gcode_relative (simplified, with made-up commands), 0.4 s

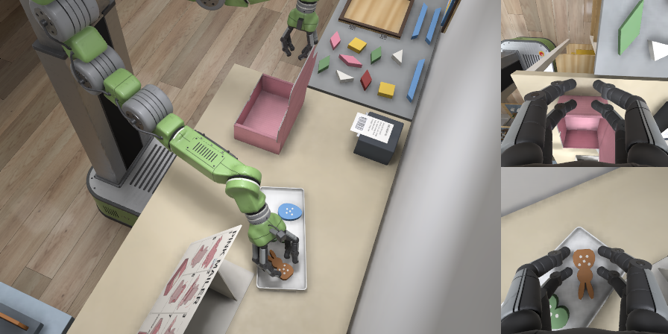R 734 -405 44, 57 -29 -77, -46 -89 -1, 40, tips 19 -29 147, 18 28 146, -18 28 147, -18 -28 147. L 523 260 111, 0 -21 -98, 100 2 0, 24, tips 18 20 146, 18 -20 147, -18 -20 147, -18 19 147. Base. Camera 801 -836 1179, -19 50 -85, 92 39 2

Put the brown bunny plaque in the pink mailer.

T1 G91 G1 X0.3 Y-0.1 Z-14.1 A0.0 B0.0 C0.0 S41.8
T2 G91 G1 X0.0 Y0.0 Z0.0 A0.0 B0.0 C0.0 S24.3
